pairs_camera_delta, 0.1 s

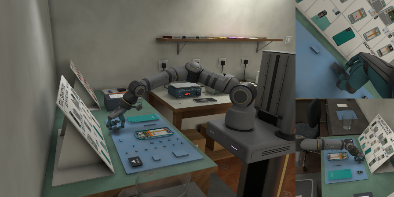R -149 147 991, -1 95 30, -95 8 -30, 6, tips 15 25 90, 15 51 92, 5 36 57. Base. Camera 452, 1 -95 -30

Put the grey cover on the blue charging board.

position x=+0 y=-9 z=-3 grip=-3 thumb thumb_x=+0 thumb_y=+3 thumb_z=-1 index index_x=+1 index_y=-3 index_z=-1 middle middle_x=+0 middle_y=+0 middle_z=+0 | base forward=+0 left=+0 turn_left=+0.0
